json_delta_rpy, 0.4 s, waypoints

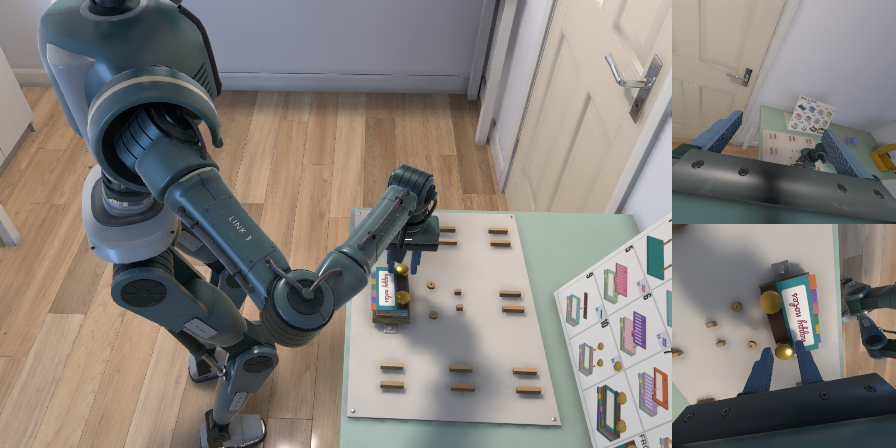R 418 -301 63, 0 1 -100, -94 35 0, 31. L 436 99 562, 72 -60 -36, -54 -80 27, 110. Base. Camera 105 -922 915, 19 66 -73, 95 -30 -1

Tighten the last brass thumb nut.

{"right": {"position": {"x": 1.0, "y": -0.2, "z": 0.8}, "rotation": {"roll": -0.3, "pitch": -0.3, "yaw": 47.9}}, "left": {"position": {"x": -0.1, "y": -0.1, "z": 0.1}}, "base": {"forward": -0.1, "left": 0.1, "turn_left": 0.0}}
